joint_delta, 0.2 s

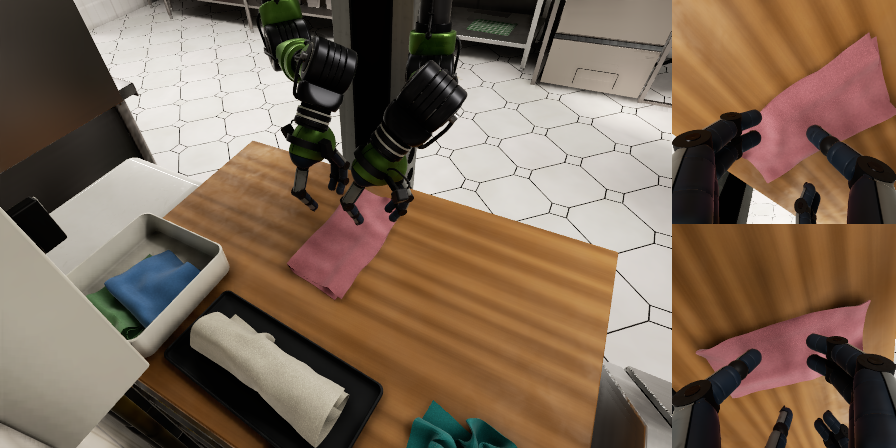R joints -48 24 88 -31 -88 -121, 492 172 84, -1 10 -99, -97 25 4, 44, tips 0 -31 146, 12 30 147, -12 30 147. L joints 19 5 113 39 -97 130, 499 285 85, -2 -7 -100, 71 -71 4, 44, tips 0 31 146, 12 -30 147, -12 -30 147. Torso joints 686. Base. Camera 961 508 600, -57 -39 -72, -49 87 -7

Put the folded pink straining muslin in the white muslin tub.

R503496498526528460500t500501500i500500500m500499500 L487483513443554592500t500500500i500500500m500501500 B500500500
